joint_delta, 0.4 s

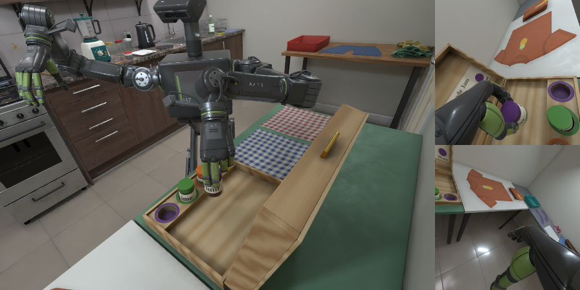R joints 19 103 26 111 104 -93 26, 342 -403 296, 0 0 -100, 100 0 0, 96, tips 15 -12 123, 21 106 124, 4 106 125, -13 107 122, -28 104 102. L joints 93 28 -75 95 60 -92 67, 559 90 139, -1 0 -100, -100 -8 1, 38, tips 15 -14 124, 25 -67 126, 6 -67 125, -10 -42 56, -22 -42 51. Torso joints 275. Base. Camera 964 151 505, -82 -9 -56, -5 100 -8

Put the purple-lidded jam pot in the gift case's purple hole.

R501498500502499499502500 L511329474308468529501485t503467492i497517495m499515494r500500500l501500500 T501 B500500500
